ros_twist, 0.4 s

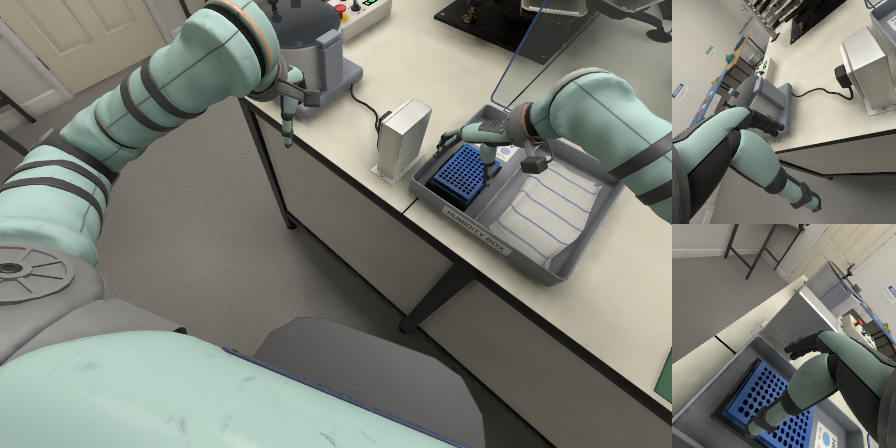R 516 -66 947, -7 1 -100, 42 91 -2, 81, tips 13 -12 103, 18 91 104, 4 91 105. L 445 226 1042, 0 0 -100, -99 -15 0, 81, tips 12 11 103, 18 -88 105, 4 -90 105. Base. Camera 104 24 1388, 44 18 -88, 33 -94 -3

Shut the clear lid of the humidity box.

right_twist: {linear: {x: 0.021, y: -0.036, z: 0.147}, angular: {x: 0.00, y: 0.00, z: 0.00}}
right_gripper: {position: 0.064}
right_thumb: {thumb_x: 0.000, thumb_y: 0.034, thumb_z: 0.005}
right_index: {index_x: 0.000, index_y: -0.029, index_z: 0.005}
right_middle: {middle_x: 0.000, middle_y: -0.039, middle_z: 0.001}
left_twist: {linear: {x: 0.000, y: 0.000, z: 0.000}, angular: {x: 0.00, y: 0.00, z: 0.00}}
left_gripper: {position: 0.081}
left_thumb: {thumb_x: 0.000, thumb_y: 0.000, thumb_z: 0.000}
left_index: {index_x: 0.000, index_y: 0.000, index_z: 0.000}
left_middle: {middle_x: 0.000, middle_y: 0.000, middle_z: 0.000}
cmd_vel: {linear: {x: 0.000, y: 0.000}, angular: {z: 0.000}}
